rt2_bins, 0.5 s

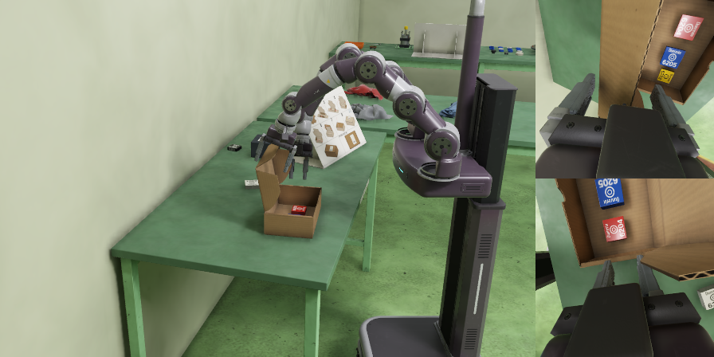R 492 -115 115, 7 38 -92, 98 -19 0, 40. L 590 49 231, 31 -6 -95, -93 19 -31, 94. Base. Camera 603 1980 965, 0 -93 -38, -100 0 0

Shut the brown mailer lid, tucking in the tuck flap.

0 129 129 127 128 128 128 148 129 128 128 128 128 128 0 128 128 128
